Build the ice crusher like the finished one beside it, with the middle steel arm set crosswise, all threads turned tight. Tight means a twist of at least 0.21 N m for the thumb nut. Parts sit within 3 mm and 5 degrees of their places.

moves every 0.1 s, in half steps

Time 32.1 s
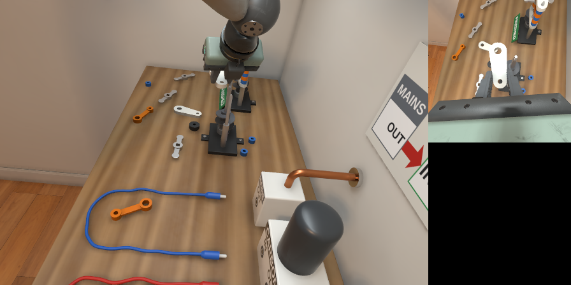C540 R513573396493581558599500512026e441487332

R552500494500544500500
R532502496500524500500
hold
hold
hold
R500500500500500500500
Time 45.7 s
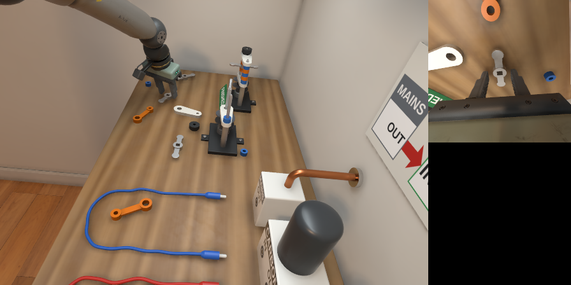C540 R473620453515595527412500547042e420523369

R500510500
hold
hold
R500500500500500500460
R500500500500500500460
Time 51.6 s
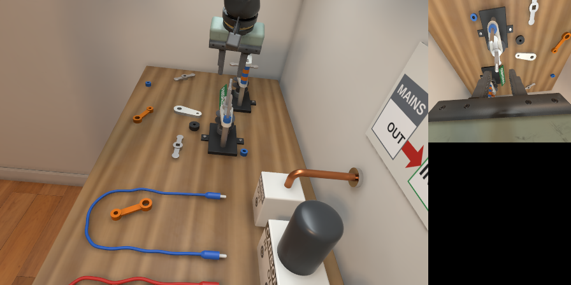C540 R516571404502596529400500510035e444492334

R440496415489530501500
R434526409489534501500
R435540410490536503495
R438552411489538504500
R439556413487538505500
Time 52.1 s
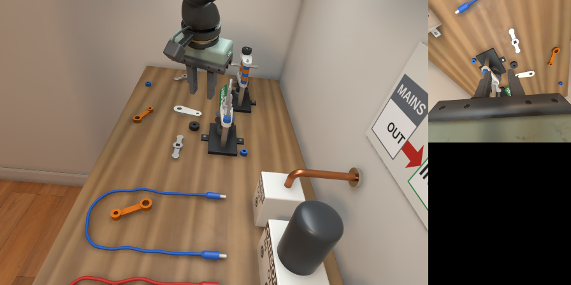C540 R499578380508598518409500542030e429473327

R438560416488538507500
R441562416489540509500
R440564419491540508500
R441566421491538508500
R441568421491536508500
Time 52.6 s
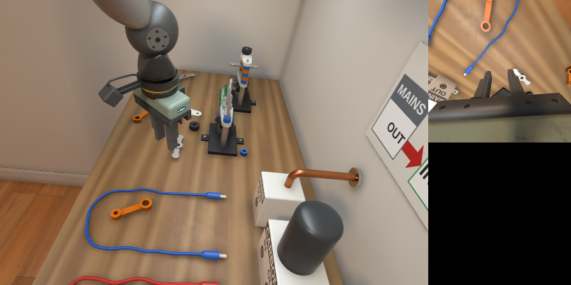C540 R483595357506600506431500572030e424470327

R444570422492534509500
R446570430493530508500
R452566436495524507500
R463554452498518504500
R475540468498512504500
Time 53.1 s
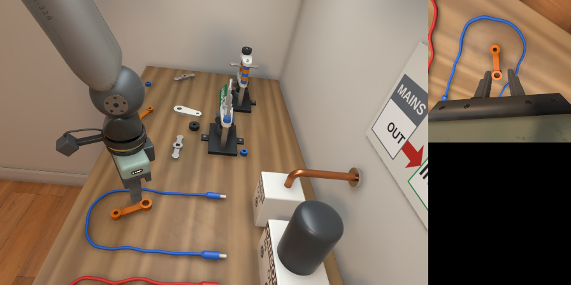C540 R469613338501600500452500588030e429473327

R487522485
hold
hold
hold
R503510501502500499500
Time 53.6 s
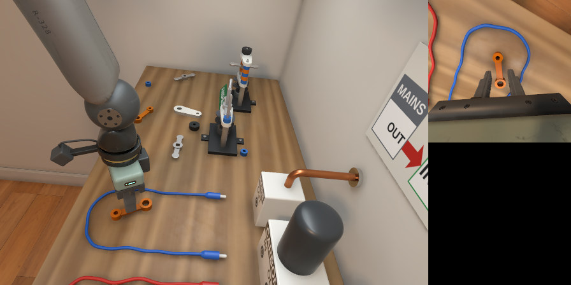C540 R468616336500600499454501589030e431475328

R504522500
R503528498
R500526500
R501518502
R500510500
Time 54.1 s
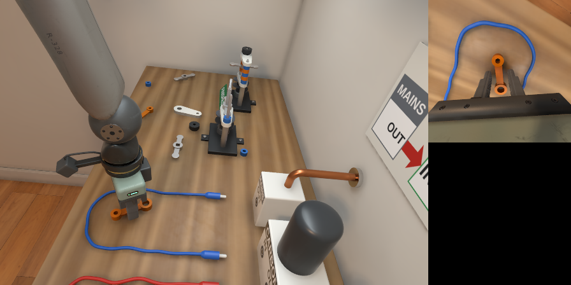C540 R468622336500600500454500589030e436479328

R500504500
hold
R500500500500500500470
hold
hold
